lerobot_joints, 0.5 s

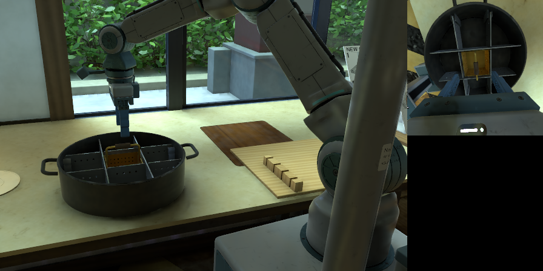R joints -7 42 37 80 -27 66 -37, 571 295 175, 1 0 -100, 100 -9 1, 76. Torso joints 458. Camera -374 491 535, 84 -38 -37, -40 -91 2
{"j1.pos": -7.2, "j2.pos": 42.3, "j3.pos": 37.4, "j4.pos": 80.2, "j5.pos": -26.8, "j6.pos": 66.0, "j7.pos": -36.8, "grip.pos": 69, "t1.pos": 457.5}

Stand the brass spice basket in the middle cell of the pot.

{"j1.pos": 1.0, "j2.pos": 28.6, "j3.pos": 43.0, "j4.pos": 93.5, "j5.pos": -21.4, "j6.pos": 65.7, "j7.pos": -37.6, "grip.pos": 100, "t1.pos": 458.4}
